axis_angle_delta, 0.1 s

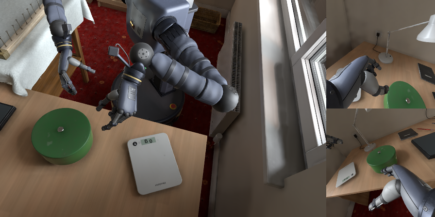R 451 157 112, -45 69 -56, 87 47 -12, 96, tips 15 -12 123, 21 106 124, 4 106 125, -13 107 122, -28 104 102. L 476 423 245, 71 -15 -68, -19 -98 1, 35, tips 15 -12 124, 15 -81 125, 6 -43 74, -10 -40 66, -22 -39 59. Camera 569 758 842, -38 -39 -84, -83 53 14

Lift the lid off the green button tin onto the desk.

right position: 0.0 0.0 0.0; rotation: -0.25 0.30 0.92 0.2
left position: 3.6 -3.5 -1.0; rotation: 0.23 0.73 -0.65 5.6; gripper: 3.0; thumb: 0.0 -0.6 0.0; index: 0.1 0.7 0.0; middle: 0.0 0.0 -0.1; ring: 0.0 0.0 0.0; little: 0.1 0.0 -0.1
